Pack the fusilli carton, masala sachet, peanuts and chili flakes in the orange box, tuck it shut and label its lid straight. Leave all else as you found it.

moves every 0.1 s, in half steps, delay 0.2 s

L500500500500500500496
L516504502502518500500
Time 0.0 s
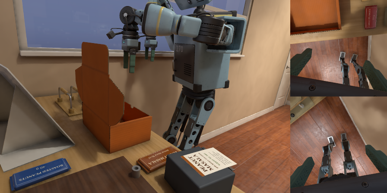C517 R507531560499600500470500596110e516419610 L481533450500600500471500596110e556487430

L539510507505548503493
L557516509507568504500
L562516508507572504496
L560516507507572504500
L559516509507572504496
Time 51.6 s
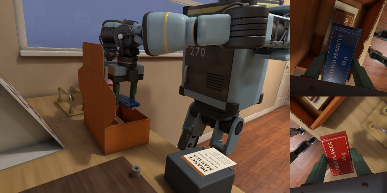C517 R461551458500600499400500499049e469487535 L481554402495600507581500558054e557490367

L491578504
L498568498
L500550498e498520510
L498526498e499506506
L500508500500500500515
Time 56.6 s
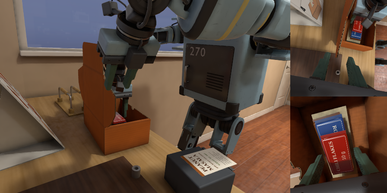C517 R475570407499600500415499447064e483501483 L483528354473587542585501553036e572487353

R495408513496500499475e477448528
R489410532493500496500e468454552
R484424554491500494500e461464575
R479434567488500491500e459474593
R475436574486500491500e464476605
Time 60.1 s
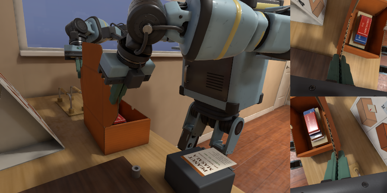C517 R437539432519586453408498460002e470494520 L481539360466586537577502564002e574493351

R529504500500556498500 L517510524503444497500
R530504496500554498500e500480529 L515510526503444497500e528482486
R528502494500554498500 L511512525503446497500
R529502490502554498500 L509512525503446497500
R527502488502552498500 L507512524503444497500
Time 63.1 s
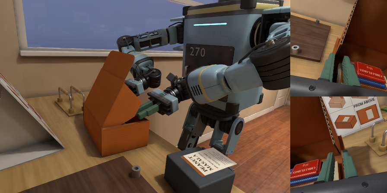C517 R466557432418530452451504587018e473510517 L494558386420530449445496583018e575508354

R498502500
L502502502
hold
R500502500 L500502502
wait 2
R520500511513500480500e494478507 L516502510511500480500
R540498523522500458503e490464518 L533500520521500460500
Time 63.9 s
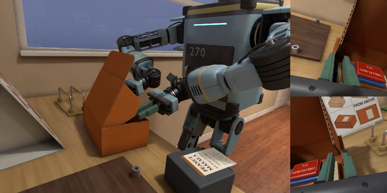C517 R465557432418530452451504587018e473510517 L494558386420531448445496583018e575508354

R543486526516500448500e488460534 L540494523527500451500
R536486524506498446505e489466549 L542494524525504452496
R521476517494498445500e491468566 L535470516510524465500
R513472515484500443505e497470579 L531450509495548478496
R510468512480502442500 L528438502487560487500
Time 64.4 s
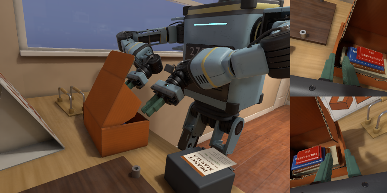C517 R474555437434561456453511587026e470502524 L502557390434562457445499583014e577500351

R510466512480502442506 L531432501486562489500
R510466512480502442500 L531432501487560487500e582422473
R510466512480502442505 L529434500485560486497e582420481
R508462512478502442500 L527436498484562488500e580426489
R506464510480502444506 L525444497487562487495e573436496
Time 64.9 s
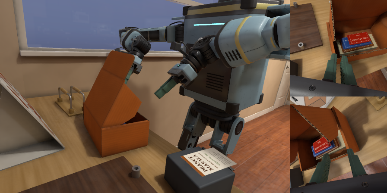C517 R477547441471578445469547583037e471495545 L510541391430570485493515599010e595481341

R505462507480502444500 L514454491487558487500e555444502
R501460506478502442504 L496468481488554489500e529448508
R495464503478502442500 L469496466492544492500e496466509
R490464500480502442500 L445516453493536494500
R483464494480502442500 L431532444493532494500
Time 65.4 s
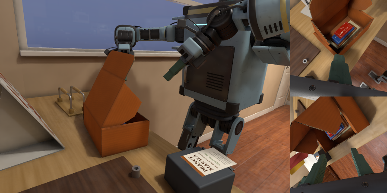C517 R479536443511571430503570571052e476493559 L515527389438577512547525585000e611464341

R477464491478502444500 L425542440493532494500
R470466487478500444500 L421544439491532494500
R463466483480500442500 L421544439491532494500
R459468481480502444500e500556463 L423542442493530496500e424552518
R459470481479502446500e505570458 L427540443493528496500e423550526
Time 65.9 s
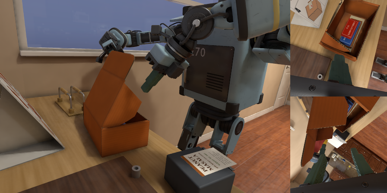C517 R473526442540542419542571557052e477501559 L496535374448582524572527564000e598470342

R457470482481502447500e509576451 L453524463494518499500e446534521
R455470480482502445496e513576443 L483512486498508500500
R480478471486502462500e514564448 L499500496
R513494458493500484492e512548457
R530498449e511538459
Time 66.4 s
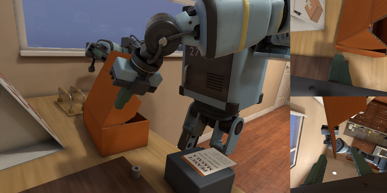C517 R462518437551507414571553547052e478519547 L482544363456585530584526548000e582480347

R529500451500500500460e510530463
R520498467500502500460
R509500488500502500460
R500500498500500500470
hold
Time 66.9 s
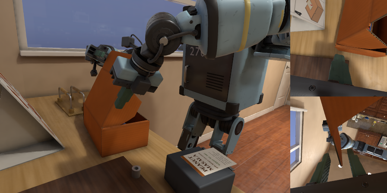C517 R466516426551496414577546544029e481528537 L482543362456585529584527548000e582480347

hold
R502502500500500502500
R516514510493500515500
R536528520482500533500
R547538527478500542500
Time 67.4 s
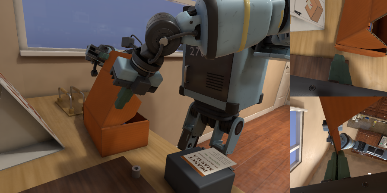C517 R466516426551496414577546544001e481528537 L482543363456585529584527548000e582480347

R547544527477500546500
R542546524475500546500
R536548520475500546500
R527542516477500546500
R518534510477500546500
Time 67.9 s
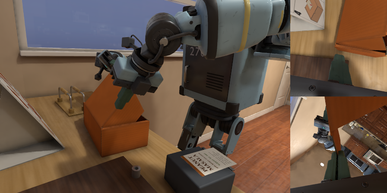C517 R476524431552497414558575532001e488536545 L482543363456585529584527548000e582480347

R511530507475500546500e514516503
R507528504475500546500
R505530503475500546500
R504528501475500546500
R502530500475500548500
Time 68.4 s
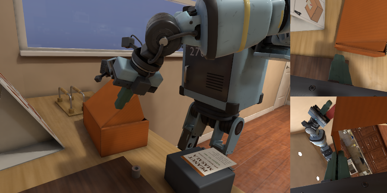C517 R482534435553499415519598510001e494542547 L482544363456585529584527548000e582480346

R500528498475500546500
R498528498475502546500
R497528497475502546500
R495528497475500546500
R493528496478500544500
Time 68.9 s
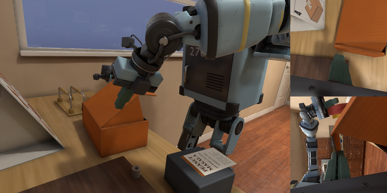C517 R482542435553500415478596486001e499548545 L482543363456585529584527548000e582480346

R491526494478502544500
R489524493475502546500e507506487
R487522493475502546500
R486520491478502544500
R491514494488502528500
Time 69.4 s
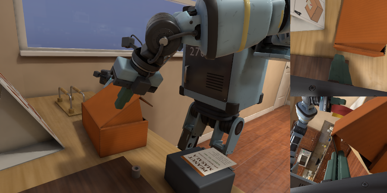C517 R480548434552502415442574466001e502551541 L482543363456585529584527548000e582480347

R498502498499502504500
R504484501516502475500
R509470504530502449524
R509456506540500433500
R507448506544500424540e471470528
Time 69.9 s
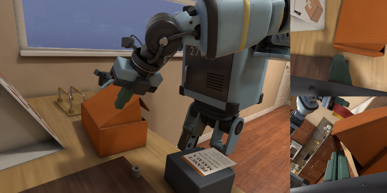C517 R479550433552502414434564462001e502552539 L482543363456585529584527548000e582480347

R496442501547502420533
R490440498547500420500
R490456498531500443500
R496484499
hold
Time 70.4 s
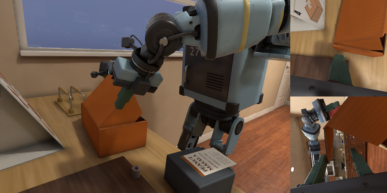C517 R480537434552501415487599493050e494544544 L482543363456585529584527548000e582480347

hold
hold
R500500500500500500500
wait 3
R485496531500492518500
R472490559502484537500
R478472552503480550500 L498500500
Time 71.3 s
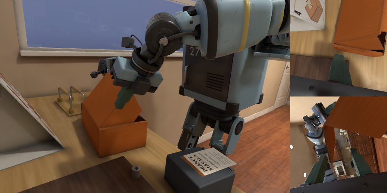C517 R479533434553501415503600503050e493543545 L482543363456585529584527548000e582480347

R498456528504478554500
R510448508503476558500
R515450495504476556500
R517460481504476556500
R518472467504476556500 L493502505
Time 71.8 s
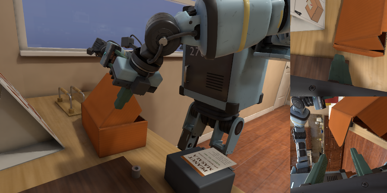C517 R477524443561531427455589501050e485531547 L482543362456585529584527548000e582480347

R517486453504476556500e468456444 L463514520498500498500
R517498442504478556500 L430528538497498497500
R514504436503478558500 L413536548495498497500
R514504436504476556500 L414534546495498497500
R517504432504476556500 L423538542497498497500e415532579
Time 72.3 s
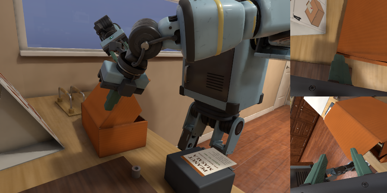C517 R482519432549564441417554489050e476519533 L472547368457586528584526548000e574483351

R515504432504478556500 L439542536498498498500e430534577
R513504431501478558500 L461550528498500498500e452540559
R513504431501478558500 L481558520501500496500e470542542
R513504431504478556500 L495556511503498497500e480538533
R513502433504478556500 L501544506503498495500e485532529
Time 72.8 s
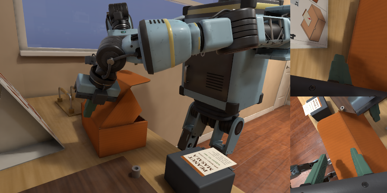C517 R485521414520585451405505470050e473509512 L456559378461588526585524548000e554492371

R513510443503480550500 L503528503
R512526454501484541500 L503518503
R512544474501490525500 L502504502
R514562493 L507502506
R510566502
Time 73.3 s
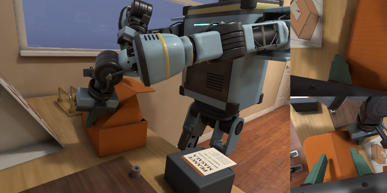C517 R489525398489588454418466454050e476502495 L457567379464589528585519549000e551499377

R503558503
R500552500 L500500500
R495548497
R487544493
R479542491
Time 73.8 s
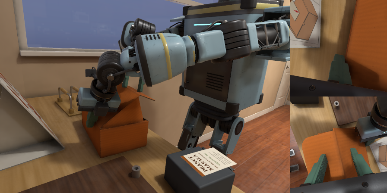C517 R491540398489588454419465453050e478510496 L458567380463589528585520549000e552498374

R476536488
R474530488
R474524488499502506500
R474524490496502507500
R475528492493502511500
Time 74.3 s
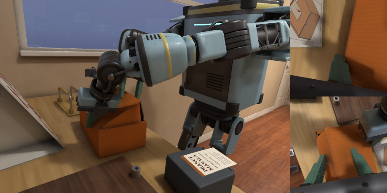C517 R488548396490588454419466452052e479514496 L457567379462589527584521549000e552498374

R479532493493502513500
R484532497493504513500
R488528499
R490524500502502498500
R492516500509502486503
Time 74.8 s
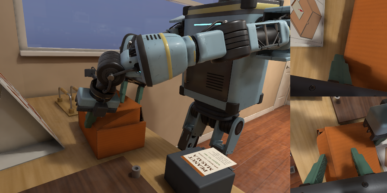C517 R488552396488587453420463453052e480516497 L457567379461588526584522550000e552498374

R499512504511502480500
R512518509511502478510
R520520513510502482500
R520522511509500488514e503504497
R517526508506500491500
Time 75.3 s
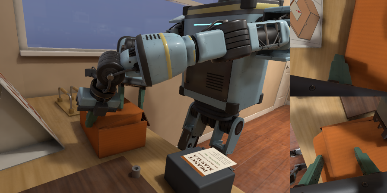C517 R490557398502592461415481451066e481518496 L457567380462589527585521549000e552498374

R509526506
R507526504
R505528503
R505530503
R505530503 L498496498
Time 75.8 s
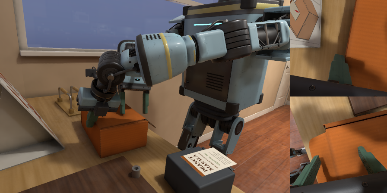C517 R493561400505593463414485451080e482519496 L458567380463589527585520549000e552498374

L499468487497500503500
R505522505 L503436478494500507500
R500486508 L523428468496500507500
R493448515 L544446469
R464432533 L559452466e563448438
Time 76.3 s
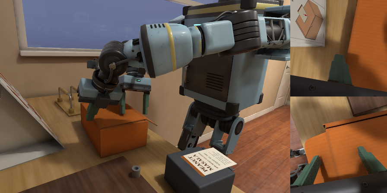C517 R493562400504592462414483451080e482520497 L459559378460588525584524549000e555493369

R439448560 L566454470
R426466576 L571462469500502500500
R424470575 L566466472
R422470573 L541478481
R427474570e483476566 L516494493
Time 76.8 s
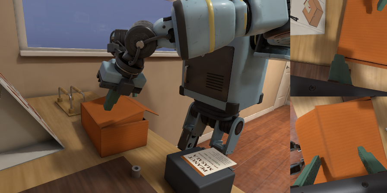C517 R480549413506593464414487451080e476514507 L475547369459588525584526548000e571481353

R455486545
R482494516
hold
hold
hold
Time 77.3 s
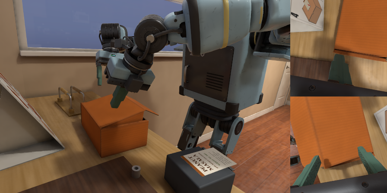C517 R468544425506593464414487451080e473510520 L479545367459588525584525548000e577479350

hold
hold
R498504498
hold
R500502500
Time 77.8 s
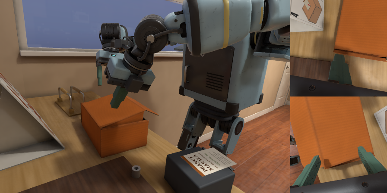C517 R468544425506593464414487451080e473510520 L479545367459588525584525548000e577479350

hold
hold
R505502524493508478487 L507498489502498502500
R508504547486518454473 L513496480503498505500
R509504559484522443500 L517494477505498505500
R510502557484520445476 L515494481505498505500
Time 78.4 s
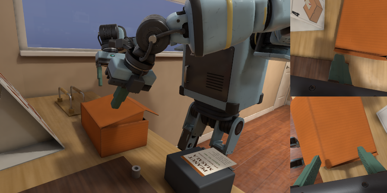C517 R469545428515591461411495455071e473511522 L480544365458587526583526549000e578479349

R511506554484520445500 L509496486
R512510546482522443494 L505500495
R514516538482522443500 Le498494502
R515522534484520443500
R519528525484520445500
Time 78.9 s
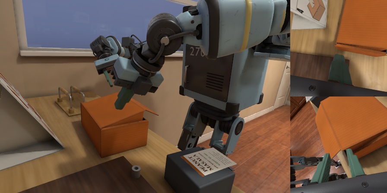C517 R472546442547566442412537470034e478521541 L482543362455585528582527550000e583480346

R523536517484520445500
R526540512484520445500
R527542508484522445500e547552521
R525544508484522445500e549552517
R523542505485520447497
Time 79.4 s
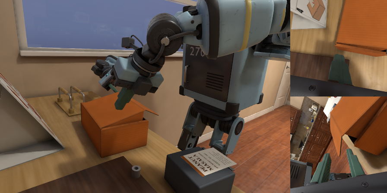C517 R477555447559527424436573476034e488534551 L482543362455585527582527550000e583480346

R526528485491512467500
R529510463496504489495
R531502452
R530502456500500500472
R518500473
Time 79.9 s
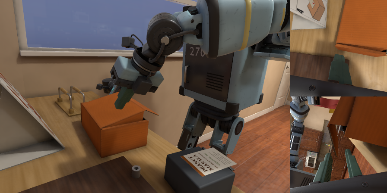C517 R484562443555502416459587475028e498545552 L482543362455585527582527550000e583479346

hold
hold
R498498500
R495484497
R489466493
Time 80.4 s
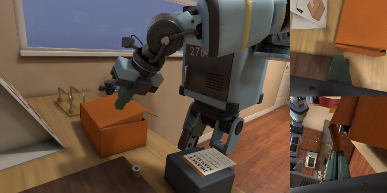C517 R487561438555501416459587474001e499547548 L482543362455585527582527550000e583480346

R482450490e477478501
R476444487e472474496
R469440481e470474487
R464442478
R457444474
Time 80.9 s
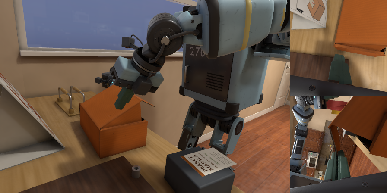C517 R483550436555501417459588474001e495543548 L482543362455585527582527550000e583479346

R453448471
R452456469
R455464472502504500500
R486476491512504484500
R518486510520504466500
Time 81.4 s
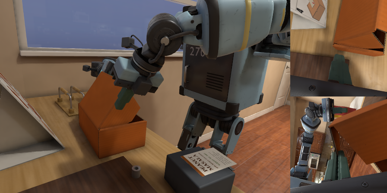C517 R472536429555502417459588475001e487538539 L482543362455585527582527550000e583480346

R534494522524502458500e501492539
R532498522523498462524e498488534
R529502517519496469500e498490526
R522506513516496475540
R512502511512498482533
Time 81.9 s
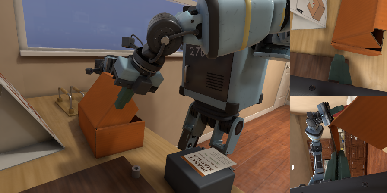C517 R476533432554500416489599493010e487535544 L482543362455585527582527550000e583479346

R506498510509500488500
R503498505504500493500
hold
hold
hold
